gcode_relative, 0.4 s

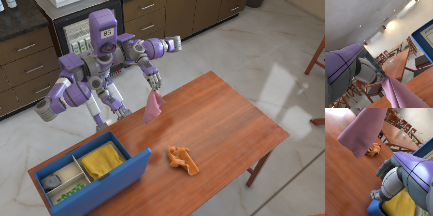R 454 -121 192, 8 3 -100, 95 31 8, 40, tips 15 19 124, 21 74 126, 4 74 126, -13 75 121. L 562 52 386, 64 -6 -77, -76 7 -64, 0, tips 16 -39 125, 21 -52 126, 4 -49 126, -13 -47 122. Base. Camera 1401 -586 1486, -49 41 -77, 61 79 3

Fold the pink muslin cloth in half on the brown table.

T1 G91 G1 X0.0 Y0.0 Z0.0 A0.0 B0.0 C0.0 S40.3
